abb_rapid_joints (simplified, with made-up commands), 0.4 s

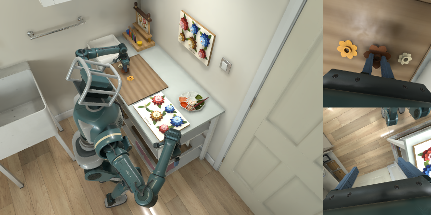R joints 109 81 -88 124 -75 105 -135, 330 -337 182, 0 1 -100, -1 100 1, 110. L joints 72 95 -79 93 91 -83 4, 337 574 44, -1 0 -100, -12 99 0, 21. Torso joints 310. Base. Camera 35 -843 1335, 26 57 -78, 92 -39 2
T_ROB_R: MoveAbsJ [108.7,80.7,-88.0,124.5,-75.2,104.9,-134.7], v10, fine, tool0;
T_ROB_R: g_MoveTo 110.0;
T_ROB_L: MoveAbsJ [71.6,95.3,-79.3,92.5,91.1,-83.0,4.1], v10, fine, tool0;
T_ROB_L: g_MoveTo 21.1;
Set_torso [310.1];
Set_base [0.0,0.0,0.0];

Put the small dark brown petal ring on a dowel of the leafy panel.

T_ROB_L: MoveAbsJ [75.2,95.4,-71.7,100.9,91.9,-93.6,13.4], v200, fine, tool0;
T_ROB_L: g_MoveTo 15.9;
Set_base [0.2,0.0,0.0];
